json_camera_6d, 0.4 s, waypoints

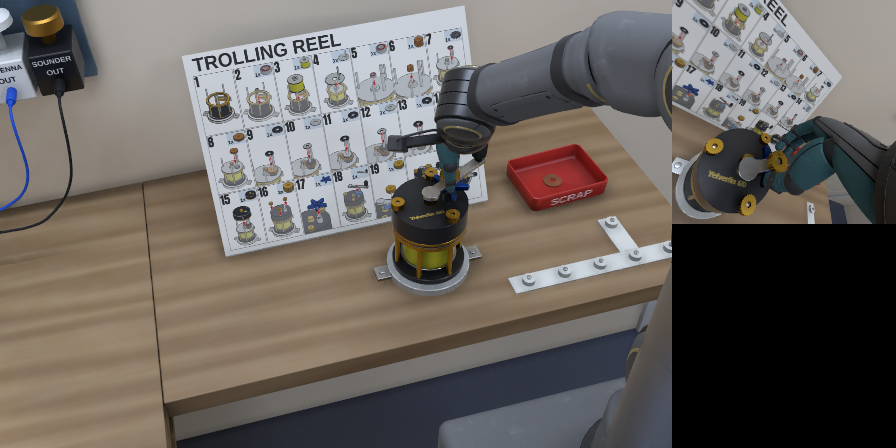R 150 -67 1001, 6 71 70, 11 -70 71, 31, tips 12 17 105, 20 60 105, 6 61 105. Base. Camera 1658, -6 -71 -70
{"arm": {"position": [0.150, -0.067, 1.001], "rotation": [-0.992, -0.031, 0.120, 0.107, -0.701, 0.705], "gripper": 0.031, "thumb": [0.012, 0.017, 0.105], "index": [0.020, 0.060, 0.105], "middle": [0.006, 0.061, 0.105]}, "base": [0.000, 0.000, 0.000]}

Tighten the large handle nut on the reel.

{"arm": {"position": [0.150, -0.066, 1.002], "rotation": [-0.818, 0.439, -0.373, -0.573, -0.550, 0.608], "gripper": 0.031, "thumb": [0.012, 0.016, 0.105], "index": [0.020, 0.060, 0.105], "middle": [0.006, 0.061, 0.106]}, "base": [0.000, 0.000, 0.000]}
